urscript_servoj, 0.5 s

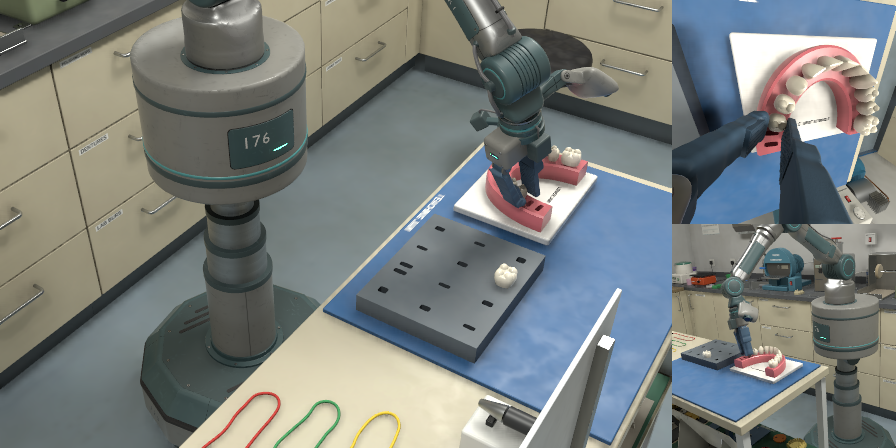R joints -13 48 85 24 46 -6, 645 218 954, -1 30 -95, -4 95 30, 20. Torso joints 255. Base. Camera 1408 -689 1767, -65 45 -61, 57 82 0
servoj([-0.2282, 0.8457, 1.4771, 0.4204, 0.8040, -0.1066])
rq_move(198)
set_torso([0.255])
set_base([0.000, 0.000, 0.0000])

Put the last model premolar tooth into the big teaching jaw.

servoj([-0.2281, 0.8484, 1.4725, 0.4171, 0.8093, -0.1080])
rq_move(155)
set_base([0.000, 0.000, -0.0001])
